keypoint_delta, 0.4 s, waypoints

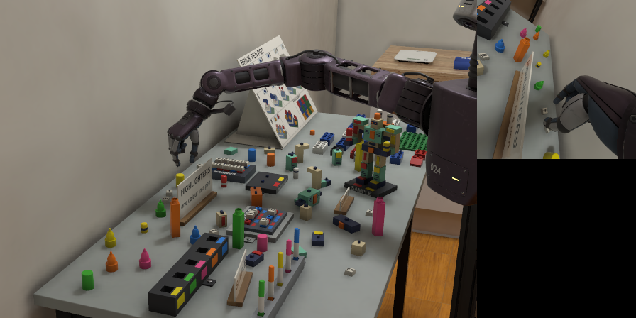R -127 630 1694, 0 100 -1, -78 0 -63, 17, tips 13 19 105, 13 60 105, 5 37 62, -8 34 55, -18 33 50. Base. Camera 1519, 0 35 94, 100 -1 0

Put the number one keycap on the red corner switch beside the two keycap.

R463558529511499485486499519t500500500i500500500m500500499r500500500l500500500 B500500501
